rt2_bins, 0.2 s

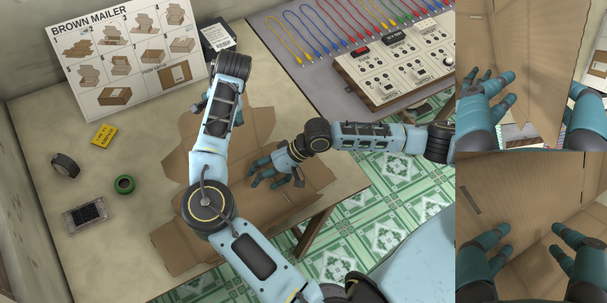R 482 30 37, 17 53 -83, 24 79 56, 55, tips 18 -36 131, 19 36 131, -19 35 131, -19 -36 131. L 615 94 225, 18 0 -98, 98 0 18, 43, tips 18 30 131, 19 -29 131, -19 -30 131, -19 30 131. Base. Camera 94 435 1098, 42 -30 -86, -53 -85 3

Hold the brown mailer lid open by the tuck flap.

0 128 128 128 128 128 128 104 128 128 128 128 128 128 128 128 128 128 128 128 119 128 132 128 128 128 207 128 119 126 128 143 125 128 143 125 128 113 125 128 128 128
